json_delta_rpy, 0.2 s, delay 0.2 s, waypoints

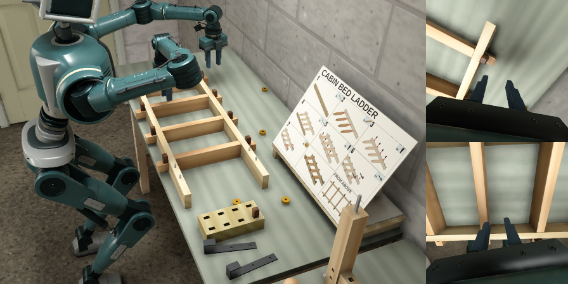R 334 -48 113, 0 0 -100, 18 -98 0, 31. L 585 131 113, 0 0 -100, 97 25 0, 39. Base. Camera 2 -1429 964, 28 75 -60, 94 -35 0

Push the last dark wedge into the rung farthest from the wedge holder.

{"right": {"position": {"x": 14.6, "y": -100.9, "z": 1.0}, "rotation": {"roll": -0.1, "pitch": -0.3, "yaw": 3.1}}, "left": {"position": {"x": -0.1, "y": 0.0, "z": -0.6}, "rotation": {"roll": 0.1, "pitch": 0.3, "yaw": -0.5}}, "base": {"forward": -0.3, "left": -0.1, "turn_left": 0.0}}
